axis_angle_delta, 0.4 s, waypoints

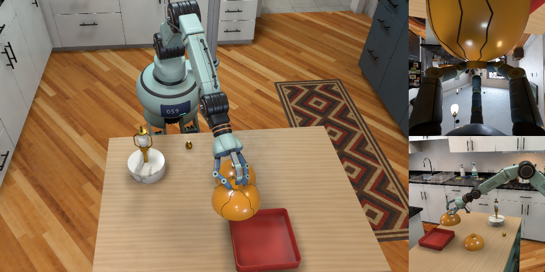R 771 62 228, 84 7 -53, 20 88 43, 27, tips 0 -28 146, 23 13 146, -9 5 140. Base. Camera 1434 -214 1115, -69 18 -70, 24 97 1

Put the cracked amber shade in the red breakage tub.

position: 9.1 7.7 -5.6; rotation: -0.02 -0.07 1.00 4.7; gripper: 1.2; thumb: 0.0 1.2 -0.4; index: -1.2 -1.5 -0.7; middle: 0.0 0.0 0.0
base: 0.0 0.0 0.0
